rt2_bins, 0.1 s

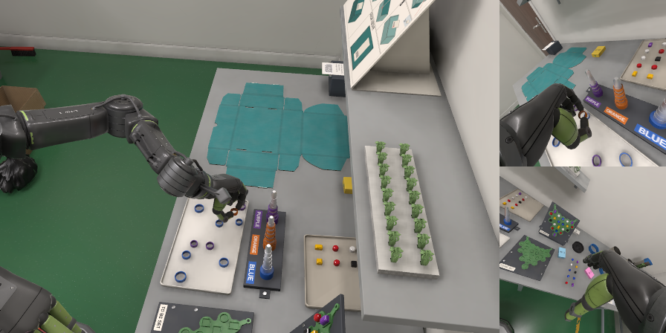R 445 -102 333, 0 0 -100, 100 0 0, 96, tips 15 -12 123, 21 106 124, 4 106 125, -13 107 122, -28 104 102. L 551 373 84, 21 -2 -98, -33 -94 -6, 6, tips 18 -31 107, 18 -61 109, 7 -44 68, -10 -41 61, -21 -40 55. Base. Camera 787 -288 913, -21 69 -69, 95 30 1

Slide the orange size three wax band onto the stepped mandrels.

0 128 128 128 128 128 128 0 128 128 128 128 128 128 128 128 128 128 128 128 128 128 128 142 126 137 128 128 128 249 128 128 128 128 128 128 128 128 128 128 128 128 128 128 128 128 128 128
